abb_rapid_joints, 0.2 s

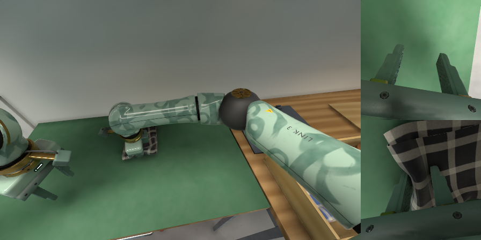R joints 91 -5 -99 74 102 -92 15, 500 89 15, 14 2 -99, 99 7 14, 28. L joints 90 68 -81 136 123 -113 -8, 369 269 112, 1 1 -100, -93 37 0, 49. Torso joints 257. Base. Head -10 46. Camera 179 -14 492, 68 -12 -72, -17 -98 0
T_ROB_R: MoveAbsJ [91.1,-4.6,-98.7,73.9,101.9,-92.5,15.1], vmax, fine, tool0;
T_ROB_R: g_MoveTo 28.1;
T_ROB_L: MoveAbsJ [90.2,68.5,-81.0,136.0,122.7,-112.8,-7.6], vmax, fine, tool0;
T_ROB_L: g_MoveTo 48.6;
Set_torso [256.6];
Set_base [0.0,0.0,0.0];
Set_head [-10.1,45.9];

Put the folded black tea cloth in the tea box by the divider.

T_ROB_R: MoveAbsJ [91.0,-4.6,-98.8,73.8,101.1,-92.0,15.0], vmax, fine, tool0;
T_ROB_R: g_MoveTo 27.7;
T_ROB_L: MoveAbsJ [90.2,68.5,-81.0,135.9,122.8,-112.8,-7.7], vmax, fine, tool0;
Set_base [0.0,0.1,0.0];
